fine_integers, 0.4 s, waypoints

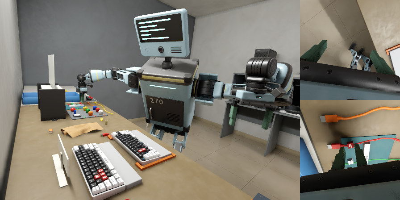R 52 -799 43, 1 0 -100, 30 95 0, 24. L 401 432 208, 1 0 -100, 34 -94 0, 110. Base. Camera 1053 303 375, -90 -39 -20, -41 91 9
5167,-79917,4257,4783,30962,45,2426,40098,43166,20840,-30951,-5378,-130,11000,0,0,0

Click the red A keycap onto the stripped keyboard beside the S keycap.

5315,-79905,1814,4912,30907,-81,2426,40080,43153,20859,-30949,-5375,-131,11000,-3,8,0
